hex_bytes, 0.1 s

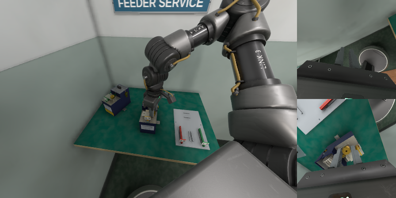R 24 380 331, 0 100 1, -47 1 -88, 29. L -335 204 29, -47 85 -23, 65 51 56, 16. Base. Head -26 42. Camera 526, 0 66 75, 100 0 0

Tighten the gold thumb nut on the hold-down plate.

8017FF7EF8007FC58BBD6800800800800800800DAA800800800800800
